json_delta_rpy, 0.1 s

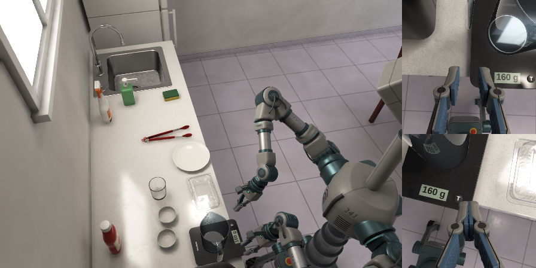R 448 -151 114, 55 15 -82, 27 -96 1, 0. L 469 29 126, 56 -4 -82, 0 -100 5, 25. Base. Camera 762 451 1354, -16 -64 -75, -97 24 0

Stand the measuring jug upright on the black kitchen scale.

{"done": true}
